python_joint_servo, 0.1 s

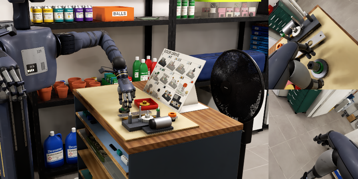R joints 3 113 14 121 96 -61 39, 455 -353 306, 0 0 -100, 100 0 0, 96, tips 15 -12 123, 21 106 124, 4 106 125, -13 107 122, -28 104 102. L joints 91 99 -114 133 68 -37 9, 368 331 48, -1 0 -100, -86 50 1, 66, tips 15 -7 124, 24 -87 125, 6 -87 125, -10 -40 66, -21 -39 60. Torso joints 667. Base. Camera 1283 -883 590, -55 78 -29, 82 58 0
right.servo_j([0.049, 1.978, 0.246, 2.114, 1.679, -1.073, 0.686])
right.gripper.move(0.096)
right.move_thumb(0.015, -0.012, 0.123)
right.move_index(0.021, 0.106, 0.124)
right.move_middle(0.004, 0.106, 0.125)
right.move_ring(-0.013, 0.107, 0.122)
right.move_little(-0.028, 0.104, 0.102)
left.servo_j([1.589, 1.731, -1.991, 2.317, 1.185, -0.647, 0.163])
left.gripper.move(0.066)
left.move_thumb(0.015, -0.007, 0.124)
left.move_index(0.024, -0.087, 0.125)
left.move_middle(0.006, -0.087, 0.125)
left.move_ring(-0.010, -0.040, 0.066)
left.move_little(-0.021, -0.039, 0.060)
torso.move(0.667)
base.move(0.000, 0.000, 0.000)

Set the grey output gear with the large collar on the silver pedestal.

left.servo_j([1.555, 1.702, -2.031, 2.292, 1.111, -0.585, 0.208])
left.move_index(0.024, -0.088, 0.125)
left.move_middle(0.006, -0.088, 0.125)
left.move_little(-0.021, -0.039, 0.059)
